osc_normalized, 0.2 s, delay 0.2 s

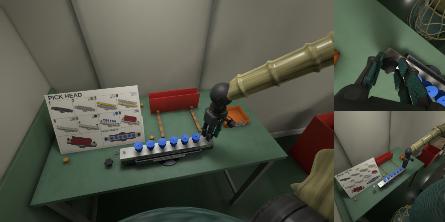R 488 -395 975, 0 0 -100, -12 99 0, 34. Base. Head -22 44. Camera 127 -32 1576, 67 -27 -70, -38 -93 0

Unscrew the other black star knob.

[0.000, 0.000, 0.000, 0.000, 0.001, 0.039, 0.10, 0.000, 0.000, 0.000, 0.000, 0.000]
